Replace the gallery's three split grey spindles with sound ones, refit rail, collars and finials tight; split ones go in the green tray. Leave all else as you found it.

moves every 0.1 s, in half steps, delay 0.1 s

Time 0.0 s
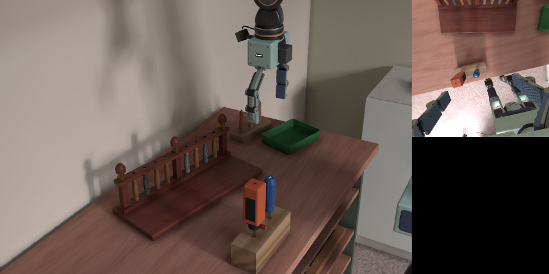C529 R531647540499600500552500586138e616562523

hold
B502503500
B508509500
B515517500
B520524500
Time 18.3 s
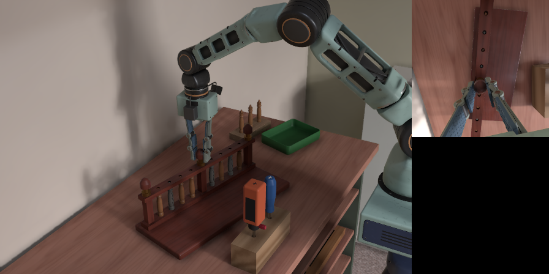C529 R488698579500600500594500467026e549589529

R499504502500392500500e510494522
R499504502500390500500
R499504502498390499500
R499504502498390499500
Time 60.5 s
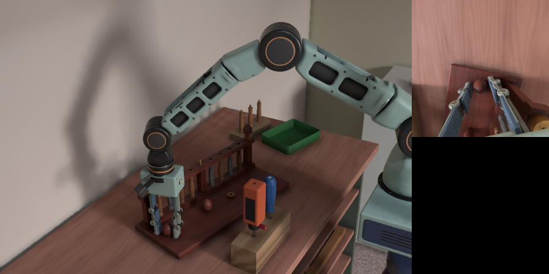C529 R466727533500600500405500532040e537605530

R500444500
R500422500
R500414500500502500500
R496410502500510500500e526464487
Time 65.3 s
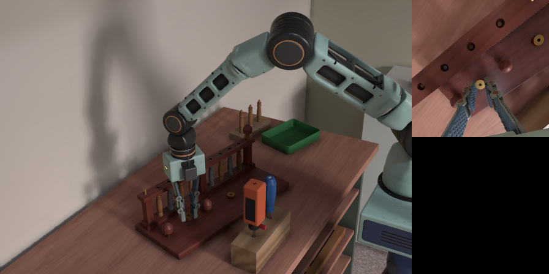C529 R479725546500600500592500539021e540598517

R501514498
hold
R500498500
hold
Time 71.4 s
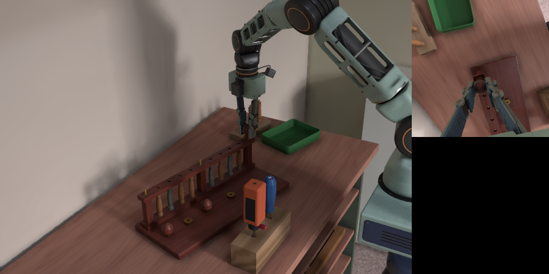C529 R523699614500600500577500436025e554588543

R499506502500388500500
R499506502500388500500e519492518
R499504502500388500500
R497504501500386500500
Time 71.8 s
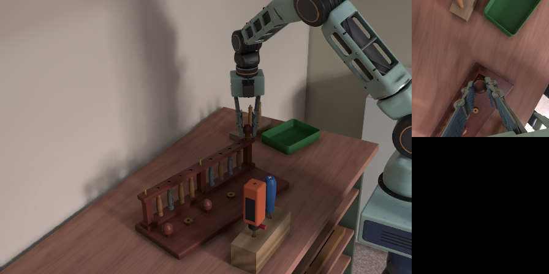C529 R524699614500600500599500513026e560585548

R497504501500388500500
R497504501498390499500
R497504501498388499500
R497504501499388502500
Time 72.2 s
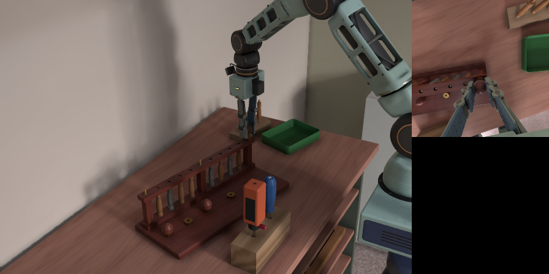C529 R524699614501600500556499583026e565583552

R497504501499386502500
R498504499499388502500
R498504499499388502500
R498504499500390500500
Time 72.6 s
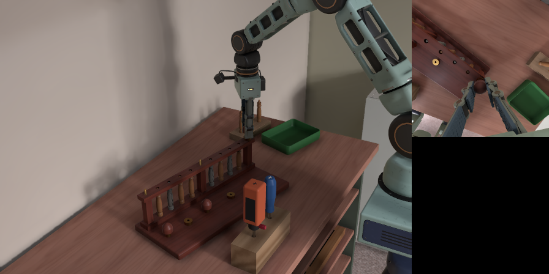C529 R524699614500600501475499597026e571582557

R498504499498388499500e517502519
R498504499498386499500
R498504499498388499500
R498504499498390499500
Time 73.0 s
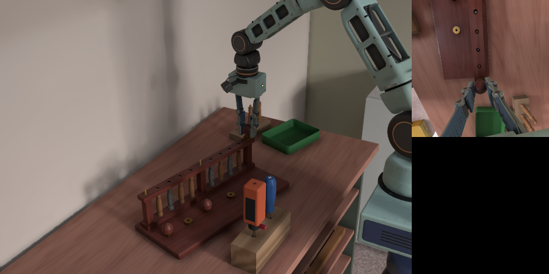C529 R524699614500600501412499547026e575582561

R498504499498388499500
R498502499498396499500
R498502499498436499500
R498502499500474500500
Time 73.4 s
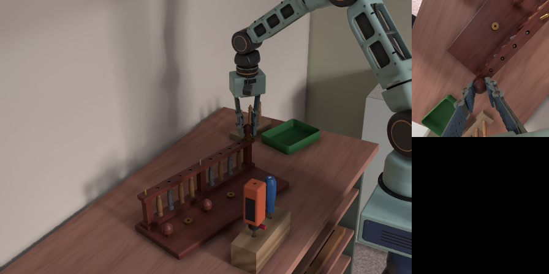C529 R524699614499600500404500473026e580583565

R498504499500494500500
hold
R498504499500500500511
hold
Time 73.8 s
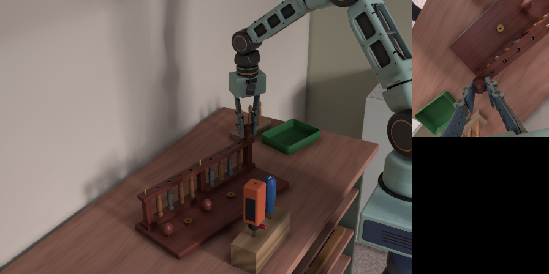C529 R524699614499600500405500468025e581583566

hold
hold
R500498500500508500500
R500498500500546500500
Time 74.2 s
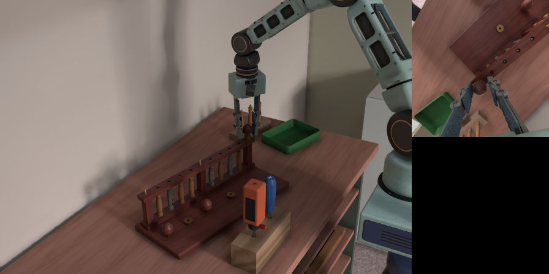C529 R523700614500600500405500468037e581583566

R500500500500588500500
R502500501500606500500
R502500501500610500500
R500498500500610500500
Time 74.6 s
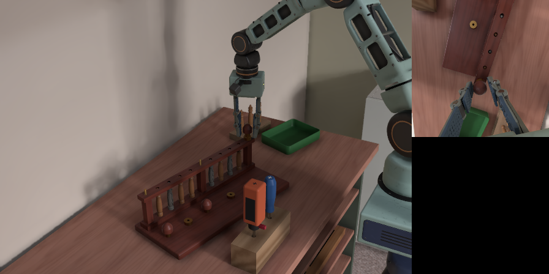C529 R523700614499600500405499532037e578582563

R500500500500610500500
R500500500500610500500e470502476
R500500500500610500500
R500500500501610498500
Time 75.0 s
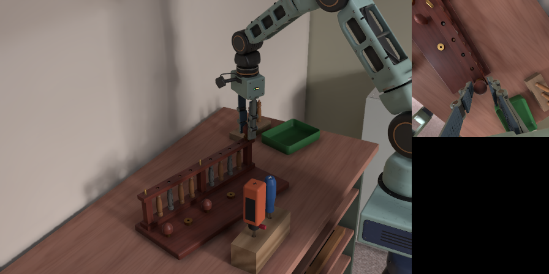C529 R523700614499600500461499592037e573582558

R502500501499610497500
R499500502498610499500
R500500500500608500500
R500500500500610500500
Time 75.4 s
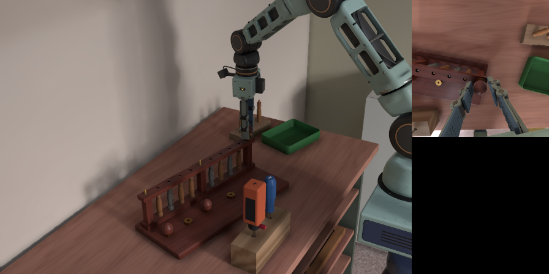C529 R523699615500600500543500590037e567583554

R500500500500608500500
R500500500501608498500
R501500498501610498500
R500500500500610500500
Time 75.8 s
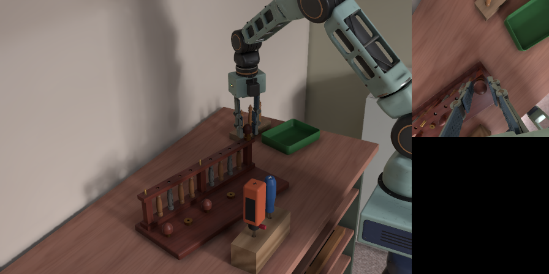C529 R523699615500600500596500529037e563584550

R502500501500610500500
R500500500500610500500e470514476
R498500499500610500500
R500500500501610498500
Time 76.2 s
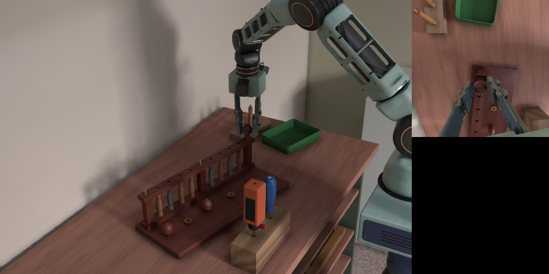C529 R523699615499600500586500448037e557587545

R502500501501610498500
R500500500500608500500
R500500500500608500500
R500500500500610500500
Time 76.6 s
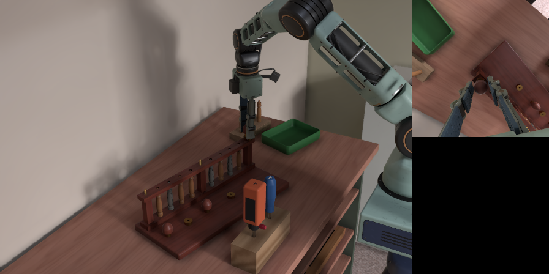C529 R523699615499600500519500402037e551590541

R500500500500610500500
R500500500498610499500
R500500500501604498500e470528480
R500502500501564498500
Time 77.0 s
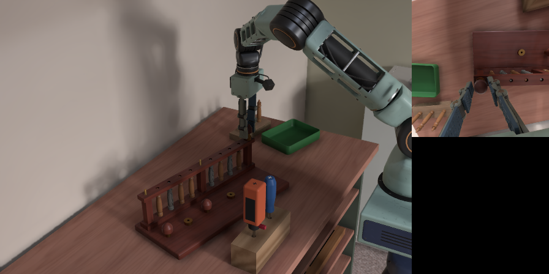C529 R523699615499600500440499420037e546594537

hold
hold
R500500500500500500480
hold
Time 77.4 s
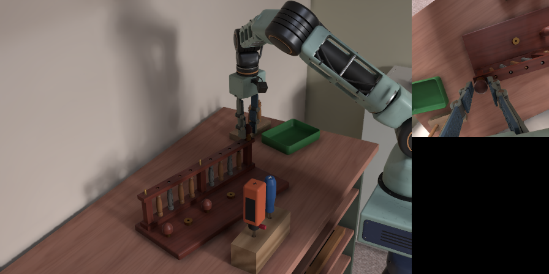C529 R524699615500600500426500432037e543597535

hold
hold
hold
hold
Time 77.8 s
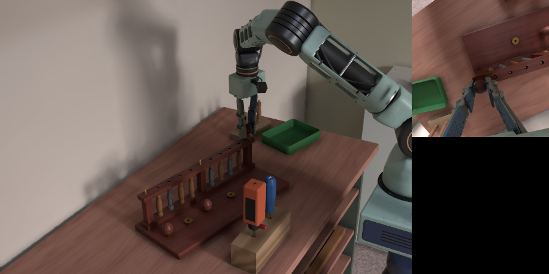C529 R523699615500600500426500432026e543597535

R500500500500492500500
R500500500500452500500
R502502501500412500500
R502502501500394500500
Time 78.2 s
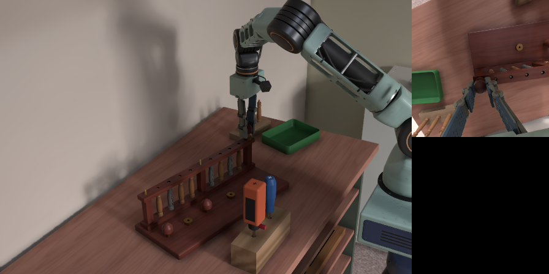C529 R523699615500600500445500416025e545596536

R502502501499390502500
R502502501499390502500
R502502501499390502500e522484518
R502502501500390500500
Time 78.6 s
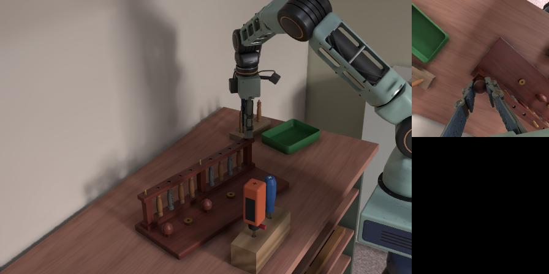C529 R523699614500600500525500403025e551591540

R502502501500390500500
R501502503500390500500
R501502503498392499500
R501502503498392499500
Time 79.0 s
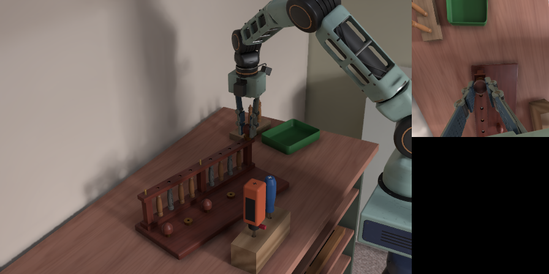C529 R523699614500600500589500454025e556587544

R501502503497390501500
R499502502498390499500
R499502502500392500500
R500502500500390500500
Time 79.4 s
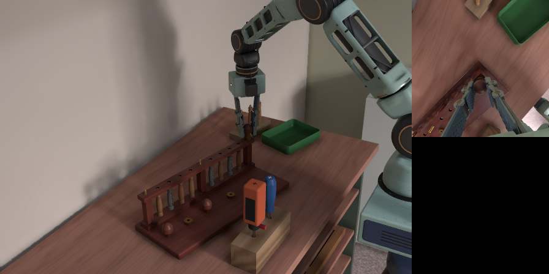C529 R523699614500600500594500535025e561585549

R500502500500392500500
R500502500500390500500
R500502500499390502500
R500502500499392502500
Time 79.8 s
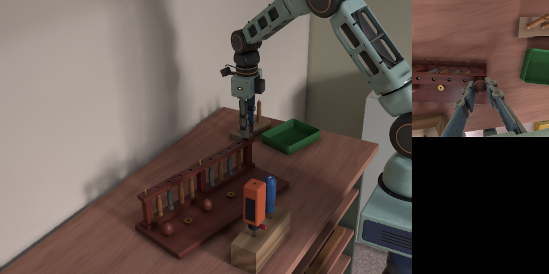C529 R524699615500600501537499593025e567583553

R500502500500388500500e518498517
R498502499500388500500
R498502499498390499500
R498502499498390499500
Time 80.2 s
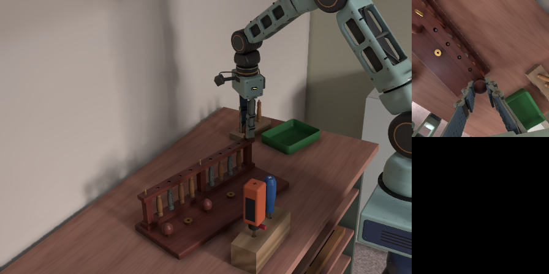C529 R524699615500600501455499589025e572582557

R498502499497390501500
R498502499497392501500
R498502499498390499500
R498502499500390500500
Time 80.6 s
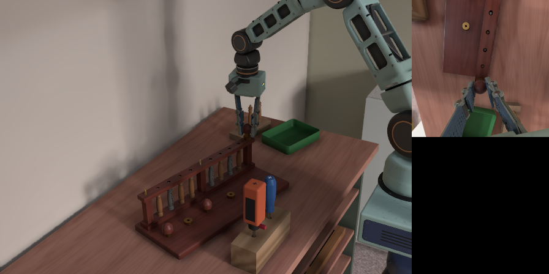C529 R524699615500600501404499527025e577582562

R500502500500396500500
R500502500498436499500
R500502500498478499500
hold
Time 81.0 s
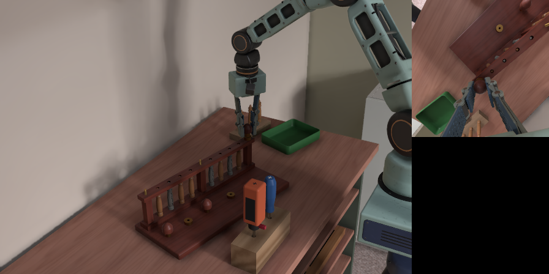C529 R523699615500600500405500468025e581583566

hold
R500502500500500500511
hold
hold
R500500500
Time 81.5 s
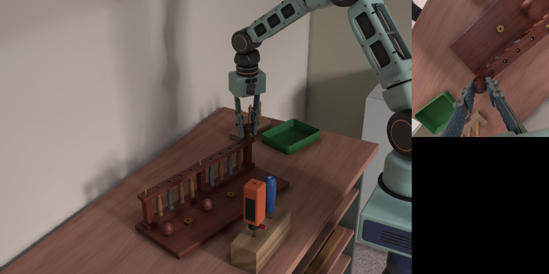C529 R523699615500600500405500467032e581583567

R500500500500508500500
R500500500500548500500
R500498500500590500500
R500498500500606500500e474496473
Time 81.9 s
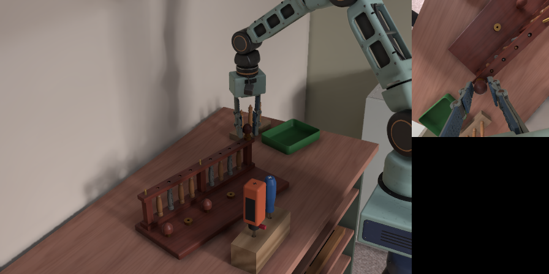C529 R523699615499600500402499482037e580583566

R500500500500610500500
R500500500501610498500
R500500500501610498500
R499500502500608500500
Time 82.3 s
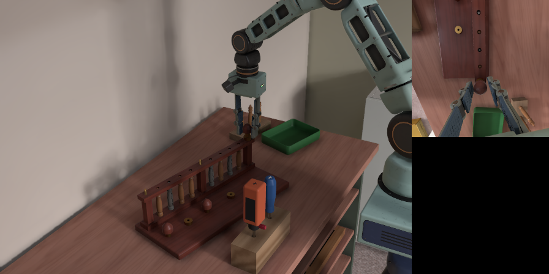C529 R524699615500600500420499561037e575582560

R500500500500610500500
R502500501500610500500
R500500500500610500500
R500500500500612500500
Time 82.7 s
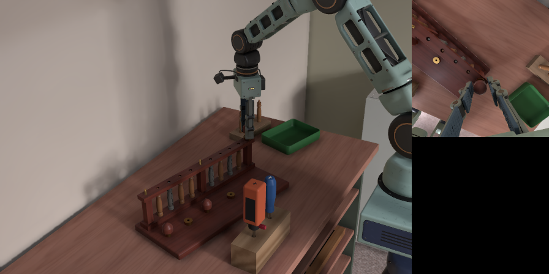C529 R523699615500600501491499600037e570582556

R500500500498610499500
R500500500498610499500
R500500500501610498500
R500500500501608498500
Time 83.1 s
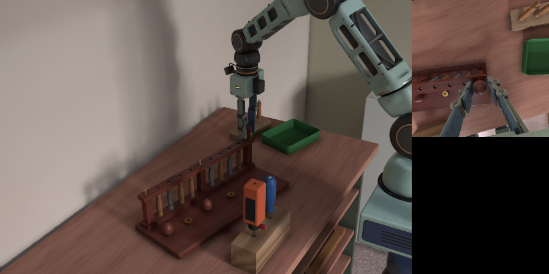C529 R523699615500600500569500573037e566584552

R500500500500608500500e470510476
R502500501500610500500
R500500500501610498500
R500500500501610498500
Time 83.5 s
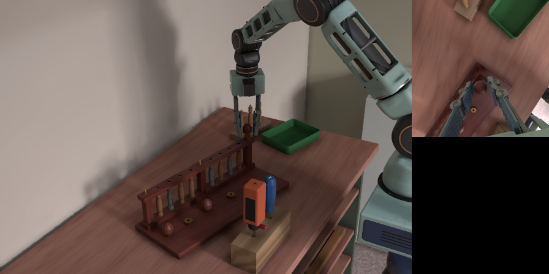C529 R523699615500600500600500498037e559586547

R500500500500610500500
R501502498500608500500
R500500500500610500500
R500500500500608500500
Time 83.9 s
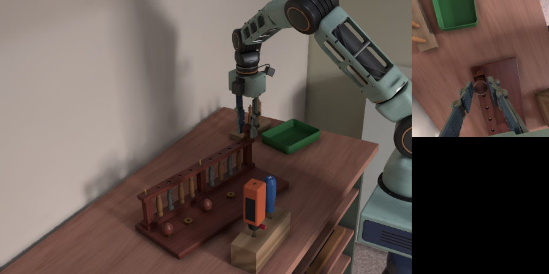C529 R524699615500600500565500424037e554588543

R500500500500610500500
R500500500501610498500
R500500500501602498500
R500500500500562500500
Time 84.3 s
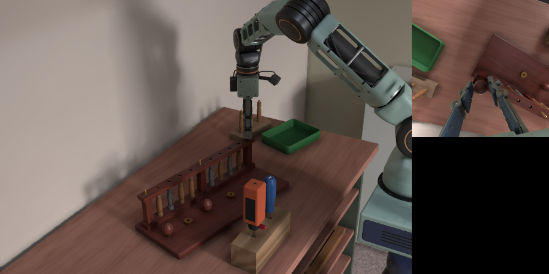C529 R523699615500600500487500401037e549592539

R502500501500522500500e490508494
hold
R498502499500500500481
hold
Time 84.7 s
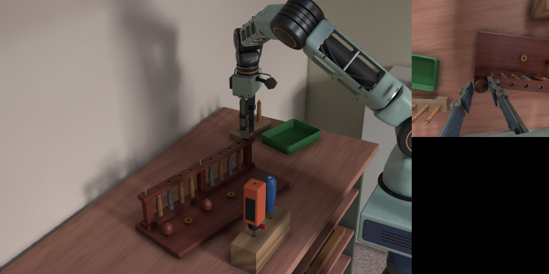C529 R524699615500600500460500408037e546594537

hold
hold
hold
hold
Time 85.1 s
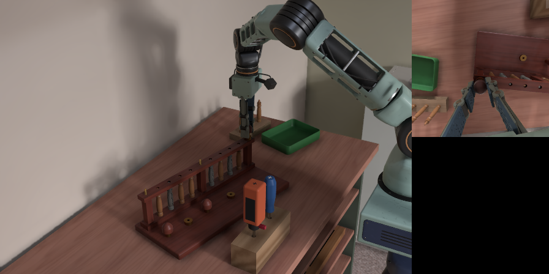C529 R523699615499600500460500408026e546594537

R502500501500492500500
R502500501500452500500
R502502501500410500500
R502502501500394500500
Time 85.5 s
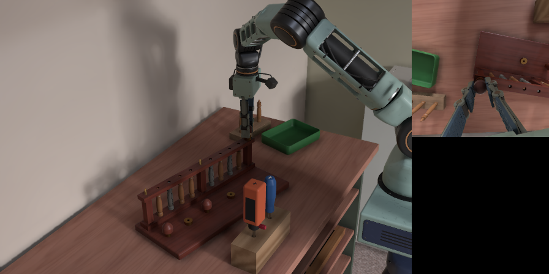C529 R523699615499600500475500403026e547593538

R502502501500392500500
R502502501500390500500
R502502501499388502500
R502502501499390502500
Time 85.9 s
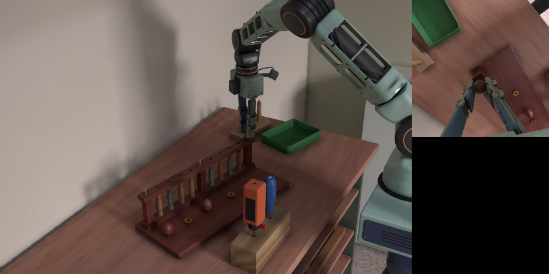C529 R523699615500600500554500416026e553589542

R501502503500390500500
R501502503500392500500e520492517
R501502503500392500500
R501502503500388500500
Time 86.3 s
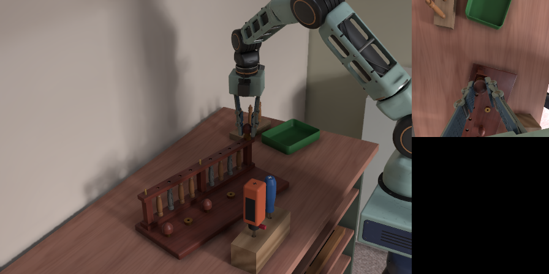C529 R523699615500600500599500483026e559586547

R499502502499388502500
R499502502499390502500
R499502502500390500500
R499502502500390500500
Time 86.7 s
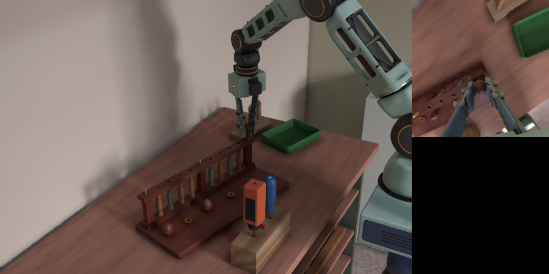C529 R524699615500600501578500562026e564584551

R499502502497390501500
R499502502500388500500
R499502502500390500500
R500502500497390501500
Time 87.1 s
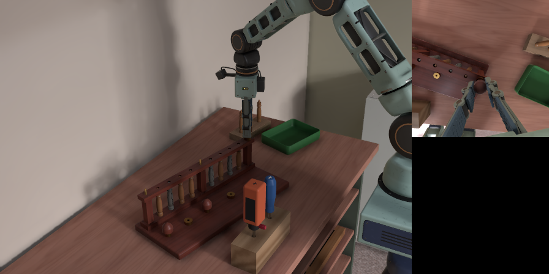C529 R524699615500600501506499600026e570582556

R500502500499390502500
R500502500500390500500e516500516
R498502499500390500500
R498502499500392500500
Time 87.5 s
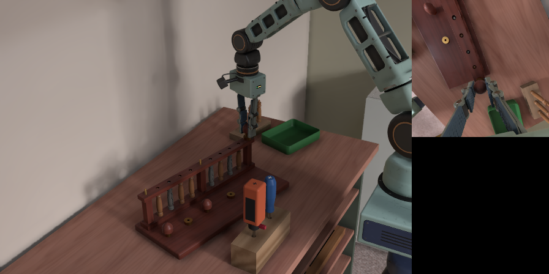C529 R524699615500600501430499571026e575582560

R500502500498390499500
R500500500498390499500
R500498500500400500500
R500492500499438502500
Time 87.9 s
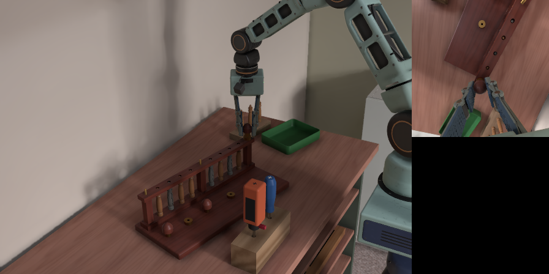C529 R523699615500600500400500495026e579583565

R500488500499478502500
R500492500
R498498499500500500500
R500500500
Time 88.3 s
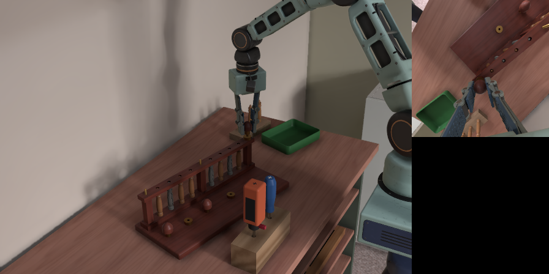C529 R523697615499600500405499468026e582582566

hold
hold
hold
R502482497500510500500
R506470490501524498500
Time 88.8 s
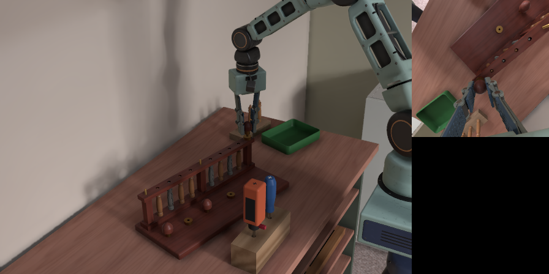C529 R524697615499600500405499469026e582582566

R515486479501552498500
R522510471500580500500
R526520467500594500500
R526520467500594500500
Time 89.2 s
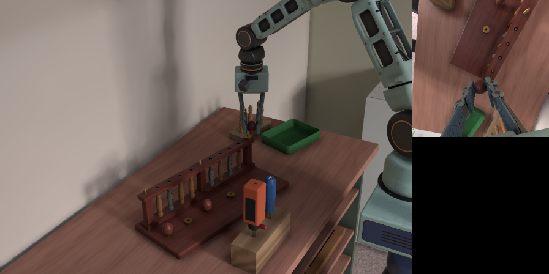C529 R527695610499600500401499515026e582578560

R526524464500596500500
R525530466498592499500
R520542474498572499500
R515556483500550500500
